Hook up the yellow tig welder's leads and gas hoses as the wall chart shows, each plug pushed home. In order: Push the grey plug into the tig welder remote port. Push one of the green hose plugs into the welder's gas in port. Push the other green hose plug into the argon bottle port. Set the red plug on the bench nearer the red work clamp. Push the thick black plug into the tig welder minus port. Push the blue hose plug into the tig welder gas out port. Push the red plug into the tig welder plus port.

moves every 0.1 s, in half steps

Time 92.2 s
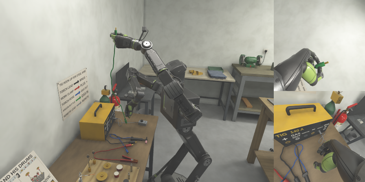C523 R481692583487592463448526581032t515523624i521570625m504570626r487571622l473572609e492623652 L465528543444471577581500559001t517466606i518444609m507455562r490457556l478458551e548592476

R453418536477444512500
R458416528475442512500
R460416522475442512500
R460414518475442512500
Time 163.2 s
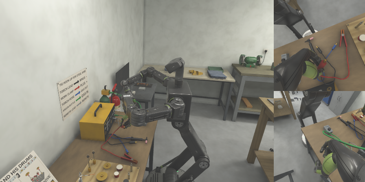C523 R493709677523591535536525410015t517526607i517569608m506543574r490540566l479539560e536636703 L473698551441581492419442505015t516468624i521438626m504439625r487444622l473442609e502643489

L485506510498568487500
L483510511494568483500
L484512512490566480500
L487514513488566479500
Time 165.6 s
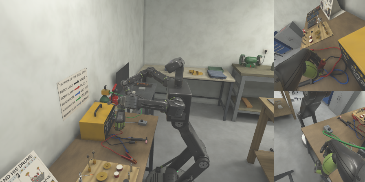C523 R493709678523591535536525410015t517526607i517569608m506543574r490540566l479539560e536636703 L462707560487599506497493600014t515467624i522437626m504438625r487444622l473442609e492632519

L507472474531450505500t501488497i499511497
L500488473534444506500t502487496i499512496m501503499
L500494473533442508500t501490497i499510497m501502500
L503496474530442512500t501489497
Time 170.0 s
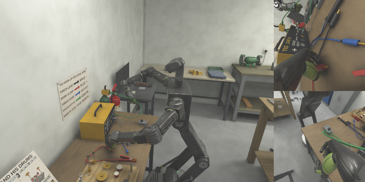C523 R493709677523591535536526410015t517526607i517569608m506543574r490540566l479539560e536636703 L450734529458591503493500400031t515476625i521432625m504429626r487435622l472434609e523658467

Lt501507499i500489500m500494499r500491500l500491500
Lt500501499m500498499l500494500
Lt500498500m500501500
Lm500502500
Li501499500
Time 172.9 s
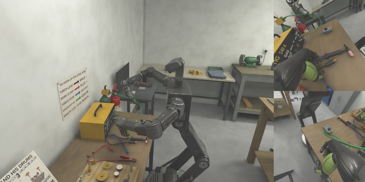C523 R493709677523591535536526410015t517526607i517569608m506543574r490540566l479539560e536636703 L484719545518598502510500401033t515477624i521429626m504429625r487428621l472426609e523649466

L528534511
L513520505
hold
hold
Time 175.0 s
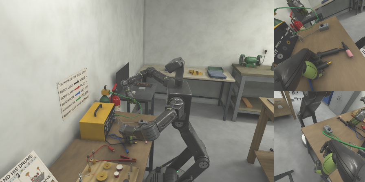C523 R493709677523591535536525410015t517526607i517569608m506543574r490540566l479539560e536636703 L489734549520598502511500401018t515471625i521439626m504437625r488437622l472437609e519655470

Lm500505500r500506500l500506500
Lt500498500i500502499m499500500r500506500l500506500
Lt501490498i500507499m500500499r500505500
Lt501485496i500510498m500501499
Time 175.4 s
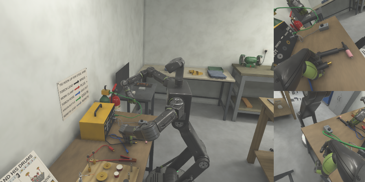C523 R493709677523591535536525410015t517526607i517569608m506543574r490540566l479539560e536636703 L489734549521598502510500401018t515472625i521440626m504439625r488444622l472444610e519655470

Lt502482495i499511497m500503499
Lt501484495
hold
Lt501484495i499512496m500504498r500501500
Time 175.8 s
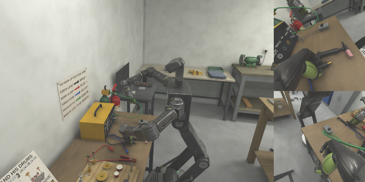C523 R493709677523591535536525410015t517526607i517569608m506543574r490540566l479539560e536636703 L489734549520598502511500401016t515470624i521440626m504438625r488445622l473444610e519655470

hold
L502496499
L502476499
L502448499
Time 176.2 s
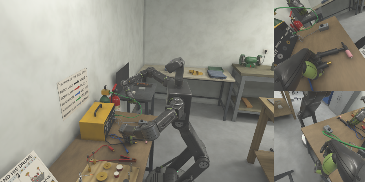C523 R493709677523591535536525410015t517526607i517569608m506543574r490540566l479539560e536636703 L489732549521598502511500401016t515470624i521440626m504438625r488446622l473444610e520654469

L501420502498502501500
L503406505494508501500
L503410519484528503500
L501426533473546504500e437448558
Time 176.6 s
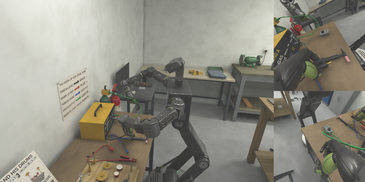C523 R493709677523591535536526410015t517526607i517569608m506543574r490540566l479539560e536636703 L489715550519598495502494400016t515470624i521440626m504438625r488446622l473444610e519647470

L500444540465556506500
L501460542464558509500
L502470541468560511500
L504472540470560515500
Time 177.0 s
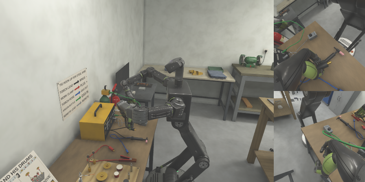C523 R493709677523591535536525410015t517526607i517569608m506543574r490540566l479539560e536636703 L488705558504594465462469413016t515470624i521440626m504438625r488446622l473444610e504637488

L505472538473562518500
L504474536478564520500
L504478536485564519500
L502482535488564517500
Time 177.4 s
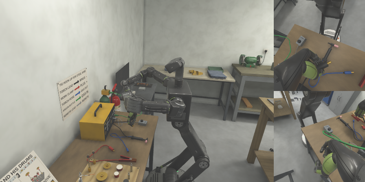C523 R493709678523591535536525410015t517526607i517569608m506543574r490540566l479539560e537636703 L487700566472585455434449445016t515470624i521440626m504438625r488445622l473444610e497630506

L499484534492566515500e490476556
L498488532495568512500
L495490531497568508500
L493494530500568504500
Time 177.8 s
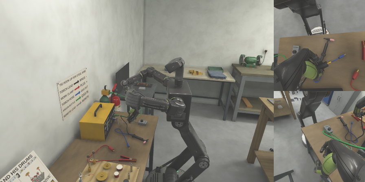C523 R493709678523591535536525410015t517526607i517569608m506543574r490540566l479539560e536636703 L485697574446579472421440485015t515470624i521440626m504438625r488445622l473444610e495626516

L488498530501568497500
L486502531501568493500
L485506532498568487500
L483508533496568482500
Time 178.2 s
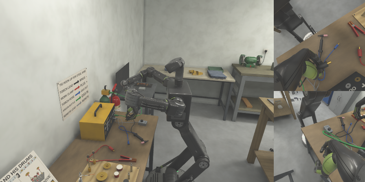C523 R493709677523591535536525410015t517526607i517569608m506543574r490540566l479539560e536636703 L482698582442582500421444526015t515470624i521440626m504438625r488445622l473444610e493629521

L479512535492566479500
L478516533488564479500
L478516533483564479500
L477518534479562479500
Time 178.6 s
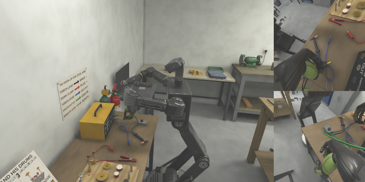C523 R493709678523591535536525410015t517526607i517569608m506543574r490540566l479539560e536636703 L477702591461590516436460565015t515469624i521440626m504439625r488445622l473444610e491633531

L477520536474562479500
L478522537471562483500
L477526538471560486500e511540590
L475530535470558488500e513562585
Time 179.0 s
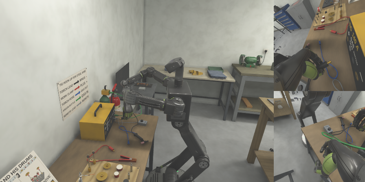C523 R493709678523591535536525410015t517526607i517569608m506543574r490540566l479539560e536636703 L473707599480598509468485593015t515469624i521439626m504439625r488446622l473444610e492639549

L471540528474556493500e514566564
Re496500497 L468548520480554496500e513564545
L470548511491544500500e507554523
L477542503498530501500e503542505
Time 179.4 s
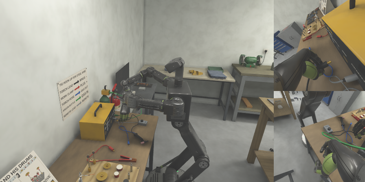C523 R493709678523591535536525410015t517526607i517569608m506543574r490540566l479539560e536636703 L466717604487599500505500600015t515469624i520439626m504439625r488446622l473444610e495652559

L486524498501516502500e501524502
Le501512502
hold
hold
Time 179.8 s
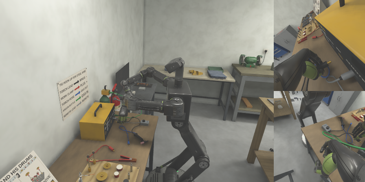C523 R493709677523591535536525410015t517526607i517569608m506543574r490540566l479539560e536636703 L464720604487599501512500599015t515469624i520439626m504439625r488446622l473444610e495656558

hold
L478498500501502506500e504508507
L457498503502502508500e507516514
L460500504e510518515
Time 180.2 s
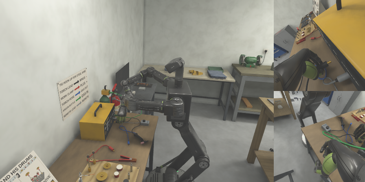C523 R493709678523591535536525410015t517526607i517569608m506543574r490540566l479539560e536636703 L459720605484599502512500599015t515469624i520439626m504439625r488446622l473444610e495657560

L470498502e509514518
L482498500501500502500e506510513
L488496499e504508509
L492498497
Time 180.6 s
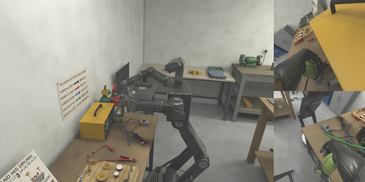C523 R493709678523591535536525410015t517526607i517569608m506543574r490540566l479539560e536636703 L454721605483598502512500599015t515469624i520439626m504439625r488446622l473444610e496659562

L492496497
hold
L499498498
hold
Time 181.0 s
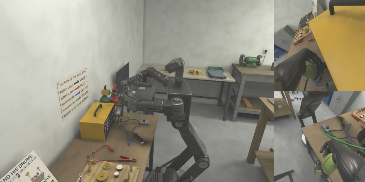C523 R493709678523591535536525410015t517526607i517569608m506543574r490540566l479539560e536636703 L453720605483598502512500599015t515469624i520439626m504439625r488446622l473444610e496660562

hold
L497498499t502480493i500515495m501505498
L496498500t504467486i499522491m501509497
L494498501t506456476i499529487m501512495
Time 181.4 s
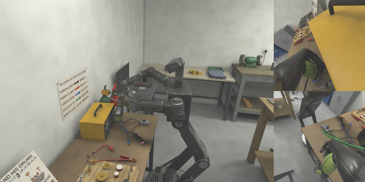C523 R493709677523591535536525410015t517526607i517569608m506543574r490540566l479539560e536636703 L453721605483599502512500599015t515469624i520439626m504439625r488446622l473444610e497660563

L491498500
L487498500t507456475i501530486m501513494r500501499l500501500
L480496501i500531486m501514494r500502499
L478496500t507457476r500503499l500502500
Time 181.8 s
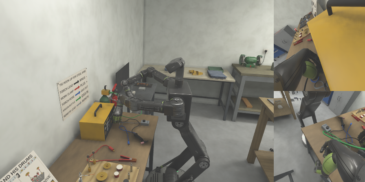C523 R493709677522591535536526410015t517526607i517569608m506543574r490540566l479539560e536636703 L451721606484599502512500599014t514466623i520438627m504438626r487444622l472445610e498660565

L476496501
Lt508456476i499533485m500516493r501505499
hold
Lr502509496l500501500
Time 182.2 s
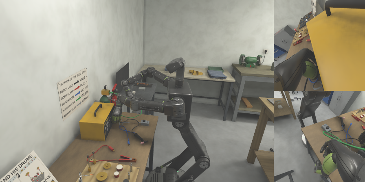C523 R493709677522591535536525410015t517526607i517569608m506543574r490540566l479539560e536636702 L450721606484599502512500599013t513466624i520438627m503437626r487444623l472446610e499660567

hold
hold
hold
L496496497t507460479i499529488m502515494r501507497l500499500
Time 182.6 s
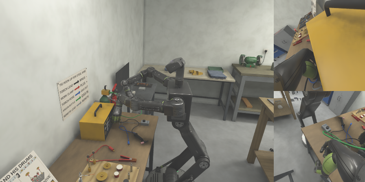C523 R493709677522591535536526410015t517526607i517569608m506543574r490540566l479539560e536636702 L449721606484599502512500599013t513466624i520438627m503437626r487445623l472447610e499660567

L502496495t504478491i500515494m501506497r500497498l498491501
L502496495t502502500i500498498m501495499r500488499l499487500
Lt501511501i500491498m500492499r500484499l500485500
Lt501512501i500491498m500491499l501489499
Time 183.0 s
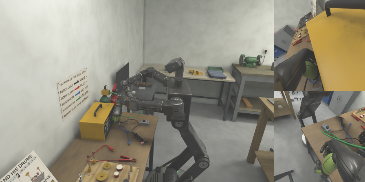C523 R492709678523591535536525410015t517526607i517569608m506543574r490540566l479539560e536636703 L449721606483598502512500599020t515469624i521435626m504433625r487434622l471435610e497660565

L504492496t501511500i500492499m500495500r500494500l501492499
L509478496t500504500i500497500
L513464496t499500500i500500501
L530456492t500498500l500499500
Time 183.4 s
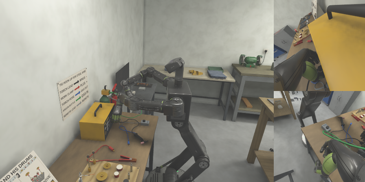C523 R493709678523591535536525410015t517526607i517569608m506543574r490540566l479539560e536636703 L450717606482598502512500599036t515479624i521428625m504428625r487428622l472427609e496657563

L547456490
L557462490
L563468491e491472482
L556476490e494466487
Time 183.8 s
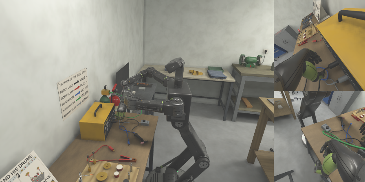C523 R493709677523591535536525410015t517526607i517569608m506543574r490540566l479539560e536636703 L462709604482598503512499599034t515477624i521429626m504428625r487428622l472427609e494652557

Re496498497 L542482490e496472493
L523490493e499486503
L509496496
hold
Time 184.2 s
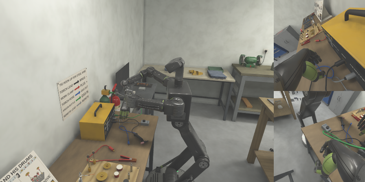C523 R493709678523591535536525410015t517526607i517569608m506543574r490540566l479539560e536636703 L467707603482598503512500599034t515477624i521429626m504428625r487428622l472427609e493648555

hold
hold
Lt500504501i500495501m500504498r500501500
Lt499514502i498484502m501517487r501513493l501506499
Lt500526501i496473500m501524471r502529475l505522490
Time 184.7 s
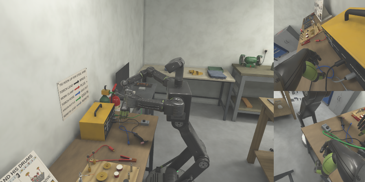C523 R493709678523591535536525410015t517526607i517569608m506543574r490540566l479539560e536636703 L467707603483598503512500599042t515486626i520417628m505440617r488437617l473431608e493648555

Lt500529498i495473497m502522456r502530455l507532472
Lt500521497i496482496m501512467r502516458l505527459
Lt500511497m501503484r501504474l502512465
Lm500501494l500502479
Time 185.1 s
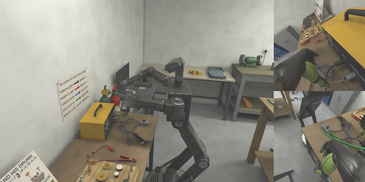C523 R493709678523591535536525410015t517526607i517569608m506543574r490540566l479539560e536636703 L467707603483598502512500599070t515511623i515396624m506457579r490461571l479462565e493648555

Lm500499496l500499492
Lr500499496l500499496
L503498496t500492501i500505501
L505496488508492503500t500484500i500512501m500500499
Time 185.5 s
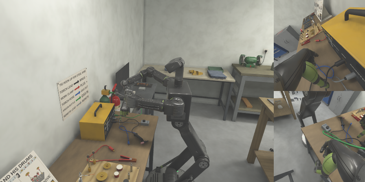C523 R493709678523591535536525410015t517526607i517569608m506543574r490540566l479539560e536636703 L467707603482598503512499599065t515508624i515400625m506456575r490460567l478461560e493648555

L511496477520480504500t500484498i500512501
L515498463531470505500t500487493i500508499e485486429
L517498454540464505500t501487485i500509489e486462413
L519496448544458507500t501490486i500511484e492454406
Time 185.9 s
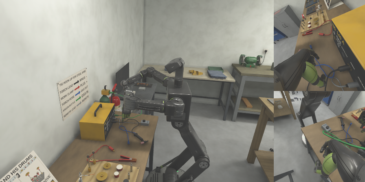C523 R493709677523591535536525410015t517526607i517569608m506543574r490540566l479539560e536636703 L470707596475594522489475596036t516487613i515416620m506456574r490460566l478461559e490645541

L521496447542452508500t501489490i501510484e497474403
L523502446538450510500t501489496i501509491e501502403
Re497508499 L518504446535446512500t501493498i502510497e505514411
L515508446526442512500i501506499e509514424
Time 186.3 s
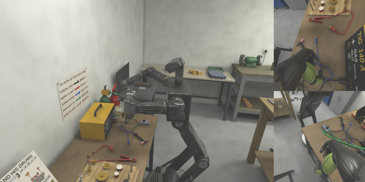C523 R493709677523591535536525410015t517526607i517569608m506543574r490540566l479539560e536636703 L473707586456583534459448575019t517477606i517429608m506456574r490460566l478461559e491643520

L515510444516440510500i501505500e510512439
L515512444506438504500
L515516446498438496500i500502500
L515520448491440487500i500502499
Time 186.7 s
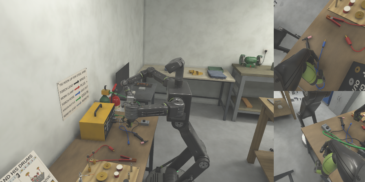C523 R493709678523591535536525410015t517526607i517569608m506543574r490540566l479539560e537637703 L475710573444582513432445548018t517476606i517432608m506456574r490460566l478461559e492645510

L511522450485442478500t500495499i501506498m500500498r500500498l501500499
L510522453485446470500t500499500i500502500m501500500r500500499l501500500
L509522455486448462500t500495499i500504499m500500498r500500498l500500499
L507524456489452459500t500501501i499497501m500500501r500500501l500500501
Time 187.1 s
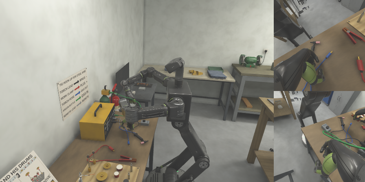C523 R493709678523591535536525410015t517526607i517569608m506543574r490540566l479539560e537637703 L478716563466593485407469520012t517473606i518436607m506456573r490460565l479461559e493650509

L506528457489456456500
L505536455490460458500
L506542454493464463500m500500501
L508544462496478478500i500499500
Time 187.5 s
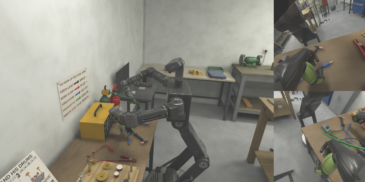C523 R493709678523591535536525410015t517526607i517569608m506543574r490540566l479539560e537637703 L480725553500597475400498493015t517475607i517432608m506456574r490460566l479461560e494658508

L507540474498492492500
L505524487
hold
hold
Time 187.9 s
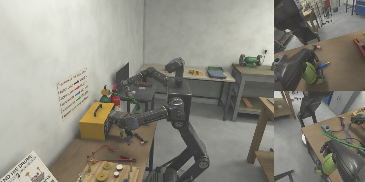C523 R493709677523591535536525410015t517526607i517569608m506543574r490540566l479539560e537636703 L481729551502597474400500491016t517475607i517432608m506456574r490460566l479461560e494662507

L512516496500496500500
L521532492500494500500
L518540491500494500500
L509538496
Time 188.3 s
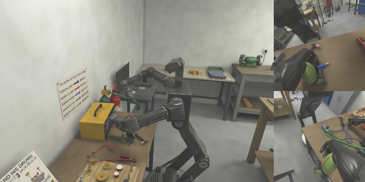C523 R493709677523591535536525410015t517526607i517569608m506543574r490540566l479539560e537637703 L484736550503597474401500488016t517475607i517432608m506456574r490460566l479461560e495665505

L504530498
L502520499
L502510499
hold
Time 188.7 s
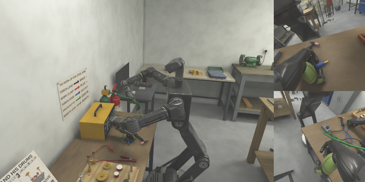C523 R493709678523591535536525410015t517526607i517569608m506543574r490540566l479539560e537636703 L484739550503597474401500488015t518474606i517432607m506456574r490460566l479461560e496667506

hold
Lt499499501i500501501
Lt499495501i500505501
hold
Li501505500
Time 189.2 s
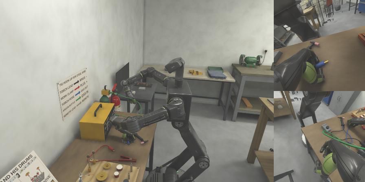C523 R493709678523591535536525410015t517526607i517569608m506543574r490540566l479539560e537637703 L483739550503597474401500488010t518471606i518436608m506456574r490460566l479461560e496667506

L503504496i501505500
Li501505500
Lt499503500i500505500
Li500505500
